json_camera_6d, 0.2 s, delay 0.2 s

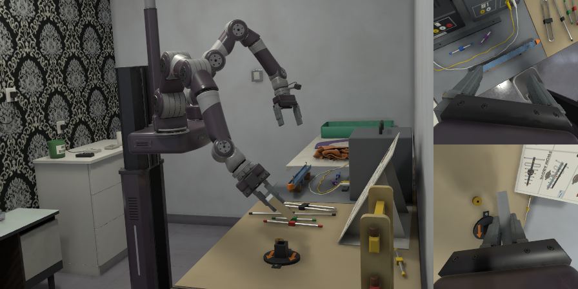R 175 172 1475, 70 70 -14, 70 -71 -5, 23. L 319 -96 2208, 21 95 -25, -84 5 -54, 94. Base. Camera 535, -6 -99 -16
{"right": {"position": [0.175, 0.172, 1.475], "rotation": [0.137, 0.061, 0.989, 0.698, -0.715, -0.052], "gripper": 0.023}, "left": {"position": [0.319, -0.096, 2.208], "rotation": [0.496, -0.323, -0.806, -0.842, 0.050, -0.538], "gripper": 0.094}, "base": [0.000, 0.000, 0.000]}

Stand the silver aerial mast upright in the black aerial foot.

{"right": {"position": [0.169, 0.165, 1.439], "rotation": [-0.166, 0.367, 0.915, 0.685, -0.625, 0.375], "gripper": 0.000}, "left": {"position": [0.319, -0.096, 2.208], "rotation": [0.495, -0.324, -0.806, -0.842, 0.051, -0.538], "gripper": 0.094}, "base": [0.000, 0.000, 0.000]}
